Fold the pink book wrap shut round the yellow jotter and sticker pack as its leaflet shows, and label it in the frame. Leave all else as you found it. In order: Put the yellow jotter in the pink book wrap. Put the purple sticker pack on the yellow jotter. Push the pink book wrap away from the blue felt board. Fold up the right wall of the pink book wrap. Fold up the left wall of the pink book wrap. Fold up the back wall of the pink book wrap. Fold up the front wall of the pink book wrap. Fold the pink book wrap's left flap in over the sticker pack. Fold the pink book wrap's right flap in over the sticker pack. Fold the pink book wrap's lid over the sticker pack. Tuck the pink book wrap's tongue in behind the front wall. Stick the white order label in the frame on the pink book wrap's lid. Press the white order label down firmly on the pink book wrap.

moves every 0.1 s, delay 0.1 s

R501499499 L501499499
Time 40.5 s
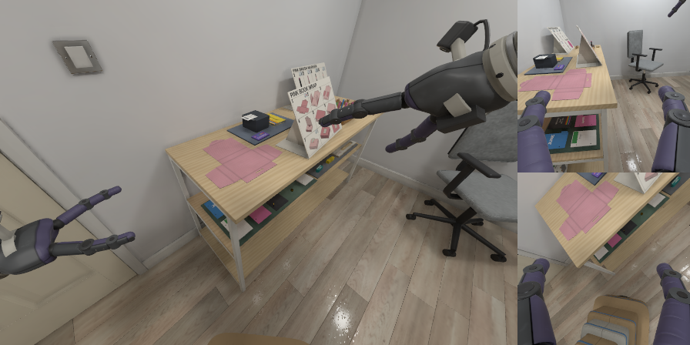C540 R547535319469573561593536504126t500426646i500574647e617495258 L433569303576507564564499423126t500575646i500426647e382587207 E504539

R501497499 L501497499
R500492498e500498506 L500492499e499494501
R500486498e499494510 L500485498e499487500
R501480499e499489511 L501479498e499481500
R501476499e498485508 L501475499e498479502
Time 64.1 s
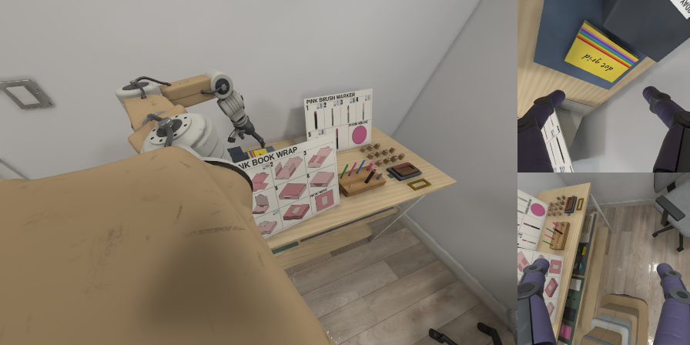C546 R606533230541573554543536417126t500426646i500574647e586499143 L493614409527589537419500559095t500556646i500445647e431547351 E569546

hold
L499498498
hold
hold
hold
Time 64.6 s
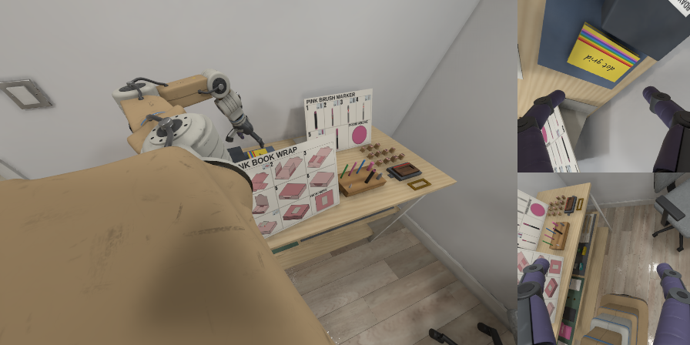C546 R606533230541573554543536417126t500426646i500574647e586499143 L493614408528589536420501560095t500556646i500445647e431547351 E569546

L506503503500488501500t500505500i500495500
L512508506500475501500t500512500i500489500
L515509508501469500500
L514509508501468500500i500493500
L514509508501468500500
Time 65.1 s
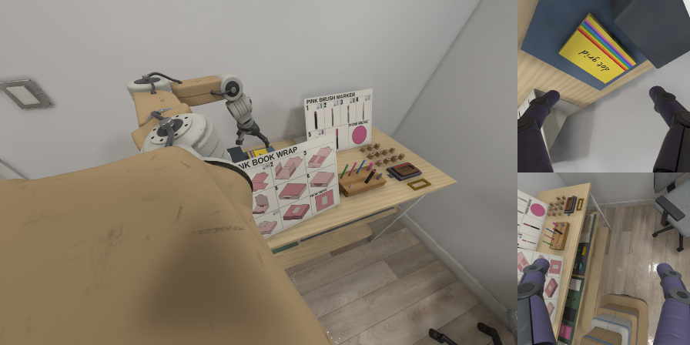C546 R606533230542573554543536417126t500426646i500574647e586499143 L496617411516589542407500536113t500566646i500436647e438545357 E569546

L514510509500468500500
L514515509500468500500
L513520509500471500500
L509527508501479500500
L504533507501487500500
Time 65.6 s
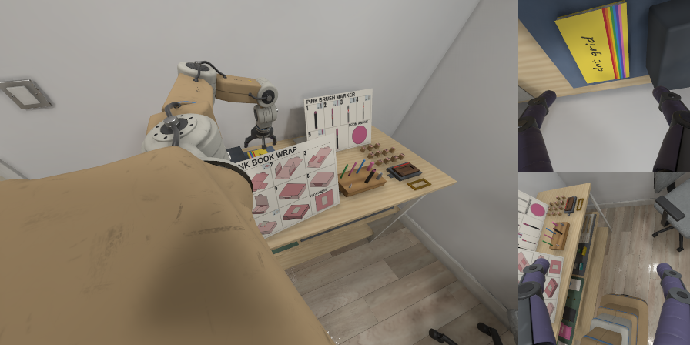C546 R606533230542573554543536417126t500426646i500574647e586499143 L503625416491589544402500480118t500568646i500433647e464541367 E569546

L499536505
L497535503
L497532502
L498527502e516510499
L499520502
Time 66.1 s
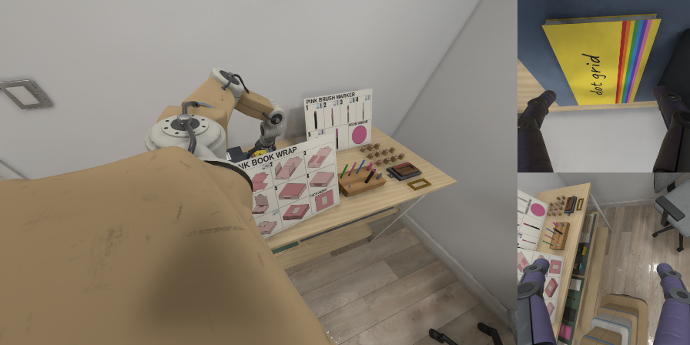C546 R606533230542573554543536417126t500426646i500574647e586499143 L503644420485589543405499469118t500568646i500433647e477546368 E569546

L499514502
L498507500
hold
L499500498
Lt500499500
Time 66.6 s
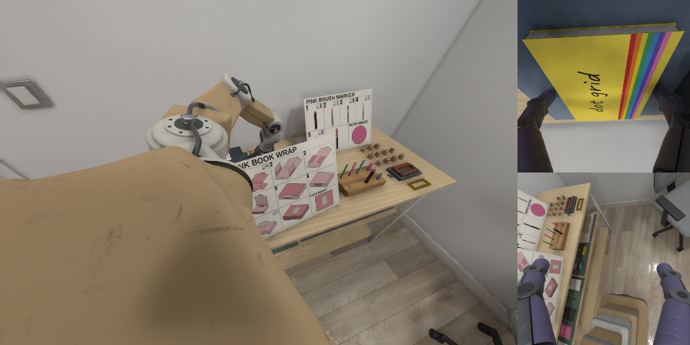C546 R606533230542573554543536417126t500426646i500574647e586499143 L503651421486589544405500469119t500568646i500433646e481549368 E569546

Lt500493500i500507500
Lt500488500i500512500
Lt500490502i500513503
Lt500482503i500525504
Lt500476502i500535502
Li500534500
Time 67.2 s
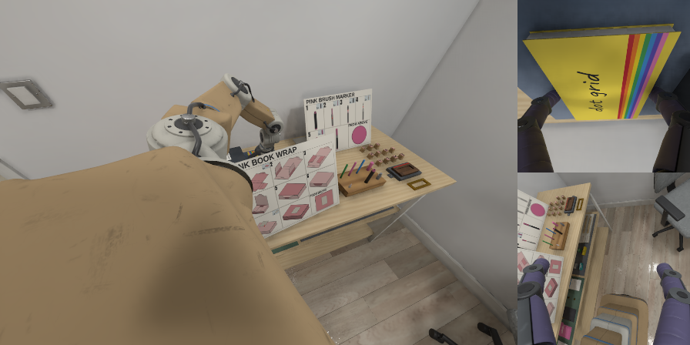C546 R606533230542573554543536418126t500426646i500574647e586499144 L503650421486589544405500469102t500559647i500441648e481549368 E569546

hold
Lt500480500i500532499
Lt500479500
L498500499
L498493499
L498483499
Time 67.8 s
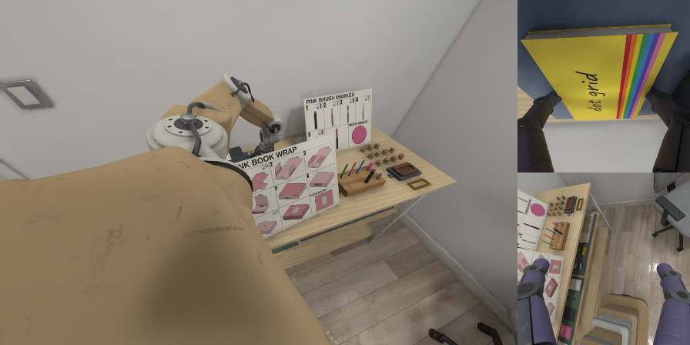C546 R606533230541573554543536417126t500426646i500574647e586499144 L503650421486589544405500469099t500557647i500442648e480549368 E569546

L499470499
L499460498
L500454498
L499453498500501500500
L496456495500509501500
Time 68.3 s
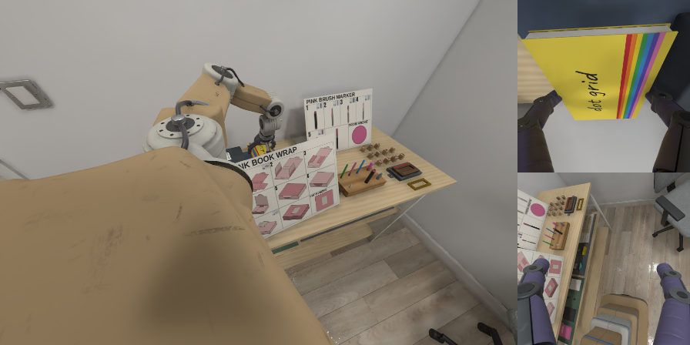C546 R606533229542573554543536417126t500426646i500574647e586499143 L503633421487589544405500470099t500557647i500442648e473543368 E569546

L492463491500517501500
L490475489500523501500
L489483488500526500500
L489488488500527500500e458511484
L489489488500528500500
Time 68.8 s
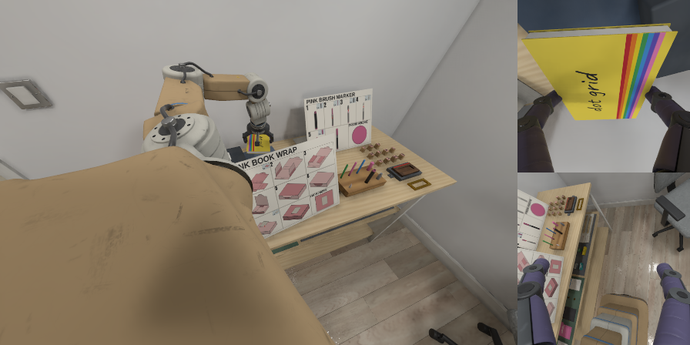C546 R606533230541573554543536417126t500426646i500574647e586499143 L499619416502589546400500505099t500557647i500442648e454541364 E569546

L489491488500528500500
L488491488500528500500
L489491489500527500500
L490491489500525500500
L493493493500516500500
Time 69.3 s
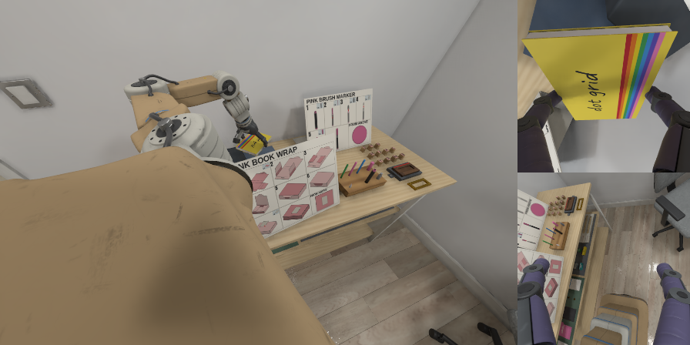C546 R606533230541573554543536417126t500426646i500574647e586499143 L495615411523589539415499552099t500557647i500442648e435546355 E569546

hold
L499498499500501500500
hold
hold
hold
hold
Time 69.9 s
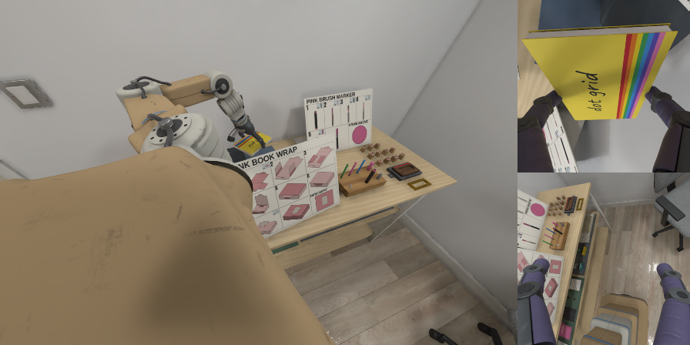C546 R606533230541573554543536417126t500426646i500574647e586499143 L494614410527589537420500560099t500557647i500442648e432547352 E569546

hold
L499498498
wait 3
B499500503
B495498513
B490497526
B484495540
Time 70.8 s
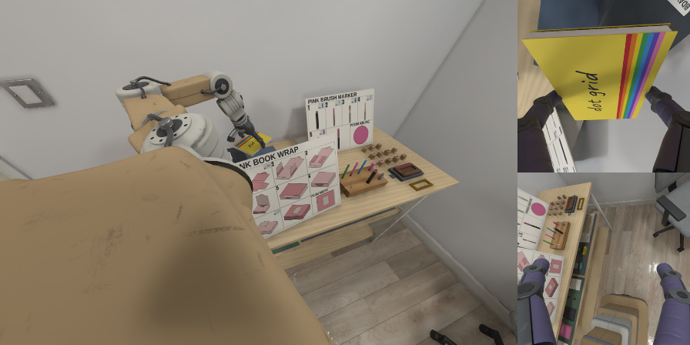C546 R606533230541573554543536417126t500426646i500574647e586499143 L493615409527589537420499560099t500557647i500442648e431547352 E569546

B479493553
B475491563
B472490570
B470489576
B470489578
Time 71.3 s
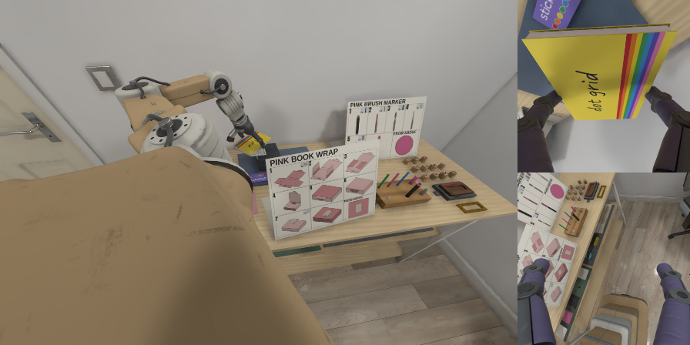C546 R606533229542573554543536417126t500426646i500574647e586499143 L493614409527589537420500560099t500557647i500442648e432547351 E569546

B470490577
B472490572
B474491566
B477492557
B481494547
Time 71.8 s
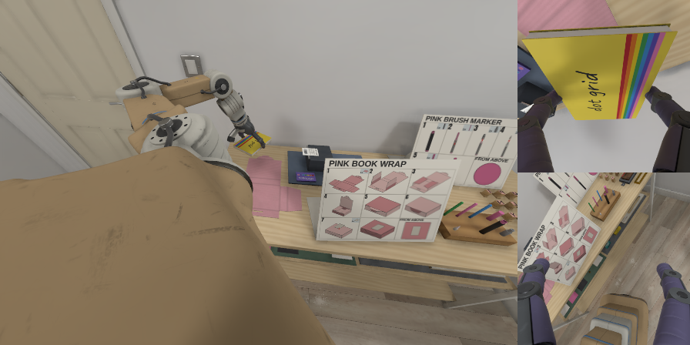C546 R607533230542573554543536417126t500426646i500574647e587499143 L494614409527589537420500560099t500557647i500442648e433547352 E569546

B487496532
B493498518
hold
hold
hold
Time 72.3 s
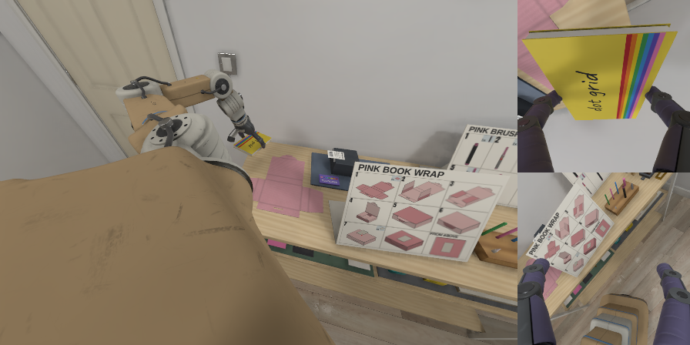C546 R607533230542573554543536417126t500426646i500574647e587499144 L494614410527589537420500560099t500557647i500442648e433547352 E569546

L499498498
hold
hold
hold
hold
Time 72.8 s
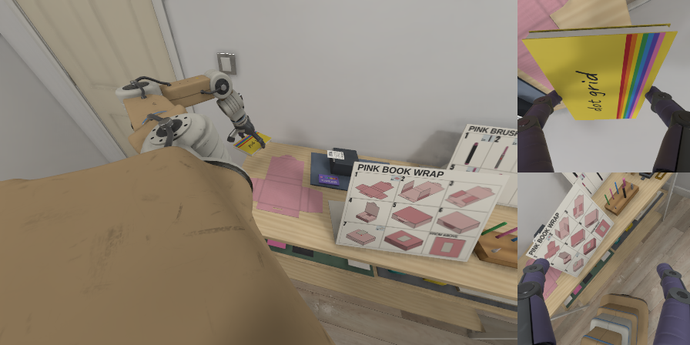C546 R606533230542573554543536417126t500426646i500574647e586499143 L494615409527589537420500560099t500557647i500442648e432547352 E569546

L509504486500511500500
L518509473500522500500
L522512466500528500500
L522512466500528500500
L523512467500528500500e504502503
